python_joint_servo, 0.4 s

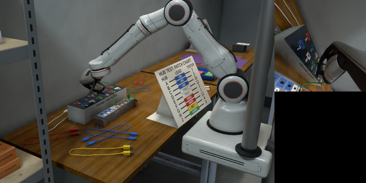R joints -17 33 99 -95 53 52, 738 7 993, 4 -67 -74, 100 -2 7, 0, tips 25 54 154, 26 80 156, 9 64 89, -15 61 79, -31 60 72. Torso joints 577. Base. Camera -219 1150 1560, 50 -79 -36, -84 -54 1
arm.servo_j([-0.297, 0.583, 1.725, -1.661, 0.928, 0.906])
arm.gripper.move(0.000)
arm.move_thumb(0.025, 0.054, 0.154)
arm.move_index(0.026, 0.080, 0.156)
arm.move_middle(0.009, 0.064, 0.089)
arm.move_ring(-0.015, 0.061, 0.079)
arm.move_little(-0.031, 0.060, 0.072)
torso.move(0.577)
base.move(0.000, 0.000, 0.000)

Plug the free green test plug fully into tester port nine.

arm.servo_j([-0.301, 0.601, 1.726, -1.686, 0.935, 0.925])
arm.move_thumb(0.026, 0.063, 0.150)
arm.move_index(0.027, 0.071, 0.152)
arm.move_little(-0.030, 0.059, 0.072)
